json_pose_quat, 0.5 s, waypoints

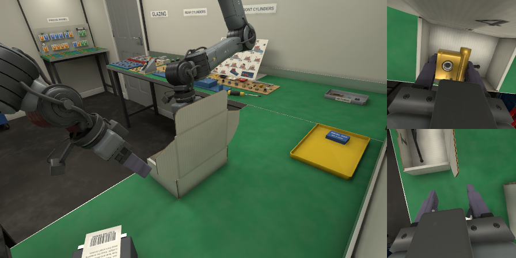R 236 -249 187, 11 50 -86, 99 -3 11, 60. L 177 0 124, 23 0 -97, -3 -100 0, 56. Base. Camera 611 -412 498, -63 59 -50, 71 70 -6
{"right": {"position": [0.236, -0.249, 0.187], "rotation": [0.143, -0.682, -0.683, -0.220], "gripper": 0.060}, "left": {"position": [0.177, 0.000, 0.124], "rotation": [0.001, 0.993, -0.014, 0.114], "gripper": 0.056}, "base": [0.000, 0.000, 0.000]}

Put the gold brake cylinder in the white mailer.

{"left": {"position": [0.168, -0.079, 0.052], "rotation": [0.004, 0.993, -0.017, 0.115], "gripper": 0.046}}
